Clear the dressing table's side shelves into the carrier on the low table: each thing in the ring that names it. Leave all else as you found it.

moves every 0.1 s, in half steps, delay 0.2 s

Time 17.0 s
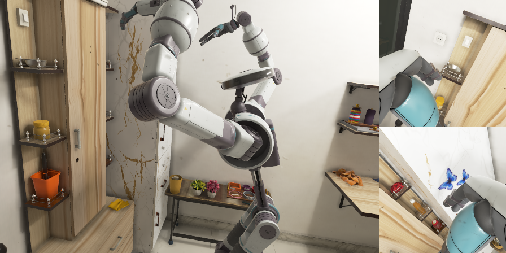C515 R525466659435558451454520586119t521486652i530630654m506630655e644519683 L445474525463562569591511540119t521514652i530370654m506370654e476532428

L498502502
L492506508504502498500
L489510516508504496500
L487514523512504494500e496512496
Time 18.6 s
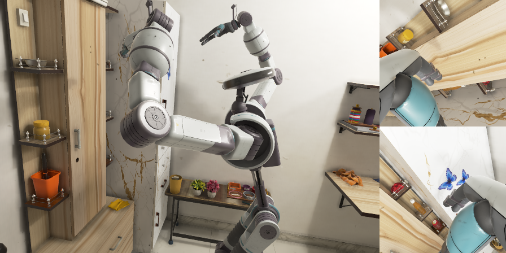C515 R526466658434558451454520586119t521486652i530630654m506630655e644519683 L436493557499509600581442506119t521514652i530370654m506370654e469554425

L480560543557508424500e497566486
L477560537557508418500e499568486
L473562529557508412500e501570486
L467566521559506406500e505570484
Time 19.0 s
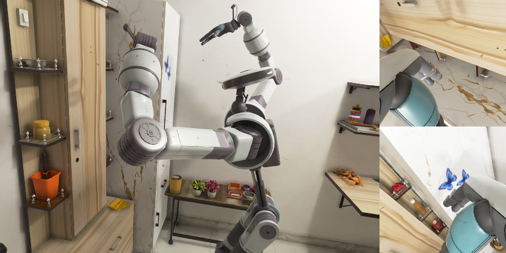C515 R525466658434558451454520586119t521486652i530630654m506630655e644519683 L432504566498470595543414473119t521514652i530370654m506370654e468567422

L460570511556506402500e509570482
L456574506556506400500e511570484
L454576498556504398500
L450582492556504398500
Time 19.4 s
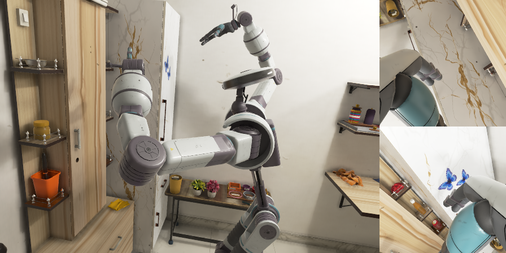C515 R525466658434558451454520586119t521486652i530630654m506630655e644519683 L423516569471445578483423439119t521514652i530370654m506370654e470580419

L447590486554504398500
L445596480554502400500
L445600476554500402500
L447608472554500404500
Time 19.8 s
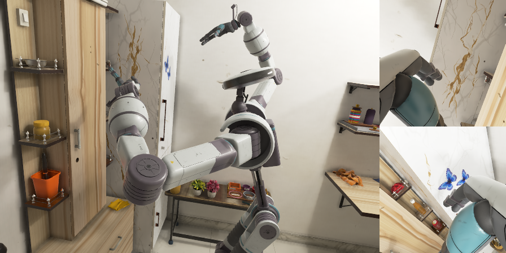C515 R526466658434558451454520586119t521486652i530630654m506630655e644519683 L412534565433453558445478419119t521514652i530370654m506370654e474592415

L451612468553500408500e525560485
L453614464551496414500e527550483
L459612464551494420500e527542483
L465614463549492424500e528540487
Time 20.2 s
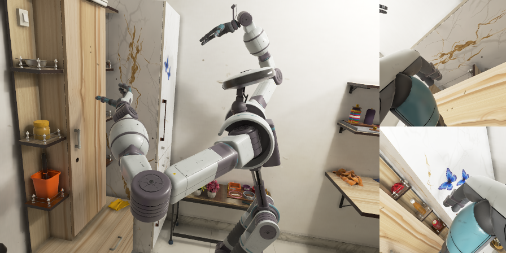C515 R525466658435558451454520586119t521486652i530630654m506630655e644519683 L400557558412486546453543423119t521514652i530370654m506370654e479603412

L471612461545490430500e527536485
L474608459544488436500e525530485
L481606461540486442500e524526487
L485596463536486449500e522522489
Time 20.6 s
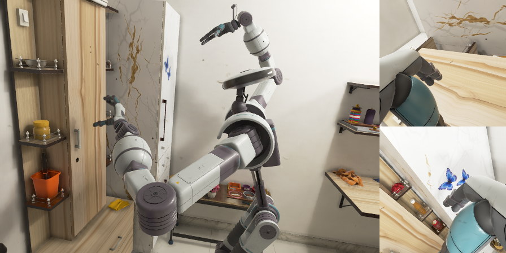C515 R525466658435558451454520586119t521486652i530630654m506630655e644519683 L394583549411520540494583445119t521514652i530370654m506370654e484610409

L489586466530486457500e520518491
L493578468527486463500e518516491
R500500500 L497566472523488469500e514512493
L499556476519490475500e512510494
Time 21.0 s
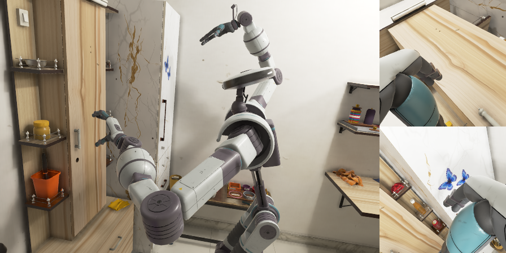C515 R526466658434558451454520586119t521486652i530630654m506630655e644519683 L392599543415536539521590463119t521514652i530370654m506370654e489614407

L499544482513492479500
L500526488510494488500
L500516494506496492500
hold
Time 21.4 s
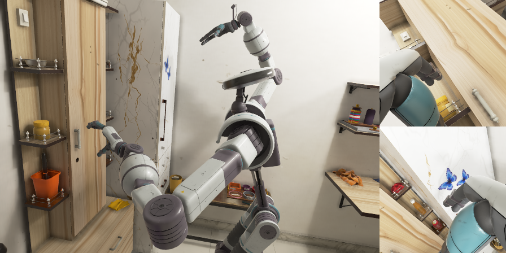C515 R525466658434558451454520586119t521486652i530630654m506630655e644519683 L392609539419544538537590475119t521514652i530370654m506370654e491616406

hold
hold
R496504500
R482522509498496498500t500503501i500497501m500496500 L498504500504496498500t500497501i500503501m500504500
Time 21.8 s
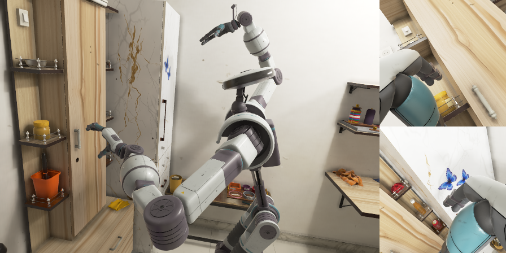C515 R525466658434558451454520586119t521486652i530630654m506630655e644519683 L392610539419545538538589476119t521514652i530370654m506370654e491617406

R465546517496492498500t500507501i500493501m500493500 L494510502508494496500t500493501i500507501m500507500
R445572526494488496500t500510501i500490501m500490500 L492516504510494494500t500490501i500510501m500510500
R435588530494484496500t500510500i500490500m500490500 L488516506510492492500t500490500i500510500m500510500
R431598527492482496500t500510500i500491500m500490500 L490518506512492492500t500490500i500509500m500511500
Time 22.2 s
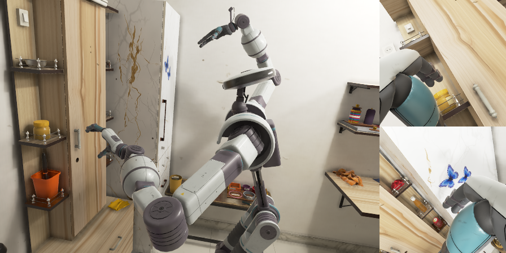C515 R518476661439558446449523583105t522495653i530620655m506621654e641524689 L391611539419545538542589482104t522504653i530380655m506379654e490619407

R433600519492482498500t500510500i500491500m500489500 L490520506514490489500t500490500i500509500m500511500
R436602510492484498500t500511500i500490500m500489500 L490520502516488489500t500490500i500510500m500511500e489520520
R440602504492484498500t500511500i500490500m500489500 L490518504516488489500t500489500i500510500m500510500
R440604502490484498500t500511500i500490500m500490500 L488520504516490489500t500489500i500510500m500510500
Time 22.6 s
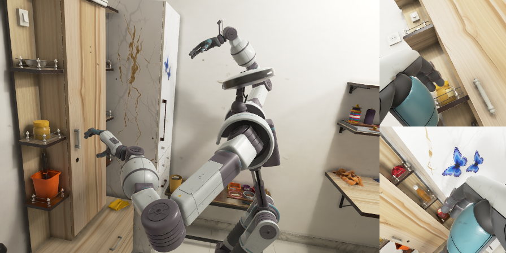C515 R505496664446555436440528575078t522509653i530607655m506607654e631538701 L389615540420548537549587494078t522492653i530393655m506393654e488623411

R440604504490484500500t500501500i500499500m500499500 L488524504516490489500t500490500i500510500m500511500
R444600500490486502500t500510499i500494499m500496499 L488522504514490489500t500490500i500511500m500511500
R450596496492488504500t499500500i500497500m500497500 L490520504514490489500t500491500i500511500m500511500
R454590488492488502500t500503500i500496500m500495500 L490516504512490492500t500491500i500506500m500505500
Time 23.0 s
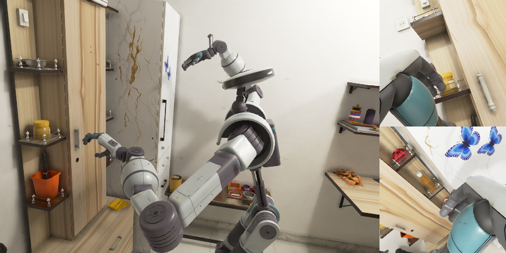C515 R494516664453550427432533566062t521518653i530599654m506600654e619558711 L387620541421550536556583506051t522479653i530406655m506407654e487628415

R457582484492488504500t500505500i500496500m500498500e401632526 L492516502512490492500t500497500i500506500m500505500e493514514
R459582482492490504500t500501500i500499500m500499500e416624513 L490516502512492492500t500497500e491516518
R457592482490490504500t500502500i500498500m500499500 L490518502514490491500t500501500i500502500m500501500e493520520
R453604476488490506500t500498500i500501500 L490524504514490489500t500495499i500504499m500501499e493526526
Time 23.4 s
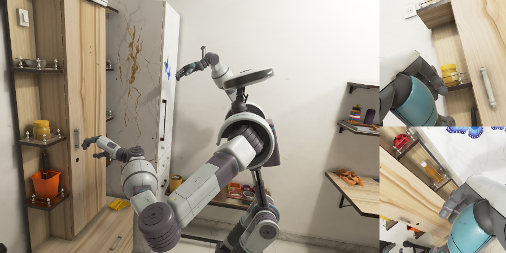C515 R487531661457545422427534560056t521521653i530596655m506597654e600585717 L385622542422551536559579515040t522473653i530413655m506413655e485631419

R451602470486490511500t500499500 L488518506516490489500t500499500i500500499m500501500
R449608466484492511500 L488522504516490487500t500499500i500500499
R449604464484496511500 L490522504516488489500t500497500i500501500m500501500
R447600462484498513500 L490520502516488489500t500493499i500505500m500502500
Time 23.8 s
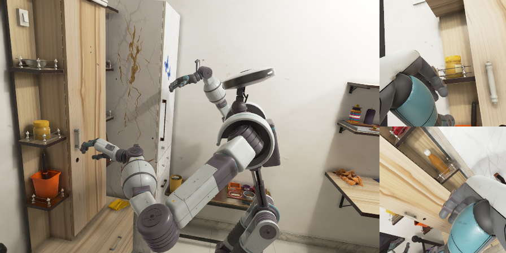C515 R477551656460535415421534551057t521519653i530597655m506597654e587615713 L383627543424554536564572527036t522471653i530415654m506414654e484637424

R445598462485502515500 L490522502516488489500t500493499
R441598464485506515500 L488520502516488489500t500502500i500497500m500499500
R435596468482512513500 L488522506514490489500e491518526
R431594471482516511500 L488522506514490489500e491516524
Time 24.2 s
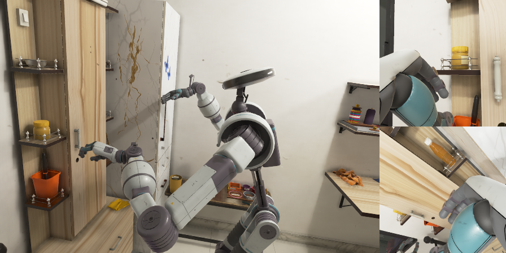C515 R464573647455520413419532549057t521519653i530597655m506596654e583640702 L380632543425555536566562542031t522467653i530417654m506415654e483642430

R427590477484520509500 L488520504516490489500e493516526
R423588483488524506500 L490520504516488487500
R420582493492528504500e476570437 L488520502516488487500
R418582503494530500500e466562439 L488524504516490487500
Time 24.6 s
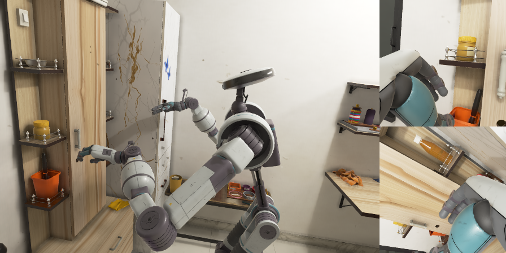C515 R451588644445509417423532555057t521519653i530597655m506596654e581657690 L378635544427557537567553551035t522470653i530414654m506414654e482645435

R416580509498530496500e458552446 L488522502516490489500
R416582511500530492500 L488522504516490489500
R418582513504530488500 L488522504516488489500
R420580513506530488500 L488522504516488489500
